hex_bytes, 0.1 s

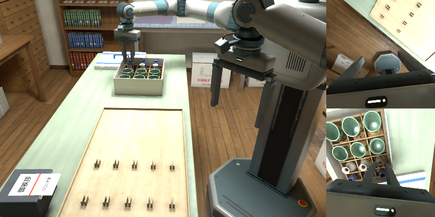R -181 529 1330, -1 100 0, -93 -1 37, 34. L 195 375 590, 0 100 0, -68 0 73, 128. Base. Camera 632, 0 53 85, 100 0 0

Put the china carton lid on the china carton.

7C682D7AE8027FF847BCF800800800800800800000800800800
